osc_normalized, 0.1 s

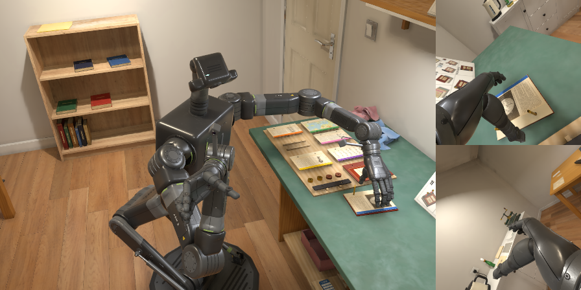R 381 -480 390, 78 -62 4, -62 -78 0, 96, tips 15 -12 123, 21 106 124, 4 106 125, -13 107 122, -28 104 102. L 642 164 40, 0 -6 -100, -59 80 -5, 96, tips 15 23 117, 21 -116 118, 4 -117 119, -13 -118 116, -29 -114 95. Base. Camera 758 -1066 955, -44 74 -51, 88 48 -6

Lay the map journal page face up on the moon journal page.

[0.000, -0.002, -0.001, 0.000, 0.000, 0.000, -1.00, 0.000, 0.000, 0.000, 0.000, 0.000, 0.000, 0.000, 0.000, 0.000, 0.000, 0.000, 0.000, 0.000, 0.000, 0.000, -0.057, 0.085, 0.063, 0.001, 0.001, 0.007, -1.00, 0.000, -0.024, 0.009, 0.000, 0.013, 0.006, 0.000, 0.010, 0.008, 0.000, 0.009, 0.003, 0.000, 0.007, 0.003, 0.000, 0.000, 0.000]
